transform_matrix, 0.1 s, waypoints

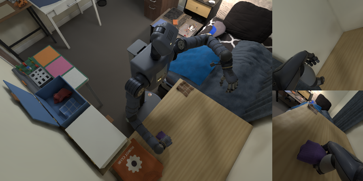R 420 -271 26, 0 1 -100, 15 99 1, 17, tips 17 33 123, 21 65 125, 4 65 125, -12 62 122, -28 63 109. L 509 221 391, 26 -17 -95, -80 51 -31, 50, tips 15 -14 124, 21 -79 126, 4 -79 125, -12 -80 122, -28 -82 109. Base. Camera 377 -517 1310, -31 31 -90, 74 67 -3
right matrix: -0.989 0.150 0.003 0.420 0.150 0.989 0.014 -0.271 -0.001 0.014 -1.000 0.026; gripper: 0.017; thumb: 0.017 0.033 0.123; index: 0.021 0.065 0.125; middle: 0.004 0.065 0.125; ring: -0.012 0.062 0.122; little: -0.028 0.063 0.109
left matrix: -0.536 -0.802 0.264 0.509 -0.844 0.508 -0.169 0.221 0.001 -0.313 -0.950 0.391; gripper: 0.050; thumb: 0.015 -0.014 0.124; index: 0.021 -0.079 0.126; middle: 0.004 -0.079 0.125; ring: -0.012 -0.080 0.122; little: -0.028 -0.082 0.109
base: 0.000 0.000 0.000

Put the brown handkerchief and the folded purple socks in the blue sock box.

right matrix: -0.973 0.232 0.009 0.424 0.232 0.972 0.036 -0.260 0.000 0.037 -0.999 0.054; gripper: 0.002; thumb: 0.016 0.039 0.122; index: 0.021 0.058 0.124; middle: 0.004 0.063 0.124; ring: -0.012 0.060 0.121
left matrix: -0.549 -0.794 0.262 0.509 -0.836 0.521 -0.173 0.221 0.001 -0.314 -0.949 0.391; index: 0.021 -0.079 0.125; ring: -0.012 -0.080 0.121
